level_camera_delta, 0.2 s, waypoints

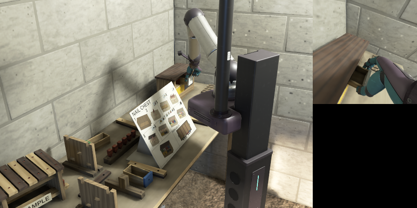R 182 775 2017, -31 93 18, 49 0 87, 54, tips 15 9 125, 24 78 125, 6 78 125, -10 43 56, -22 41 51. Base. Camera 930, -1 43 90, 100 3 0

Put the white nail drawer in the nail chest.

R484501509500500500485t501513499i500494499m500494498r500500500l501499501 B500500500
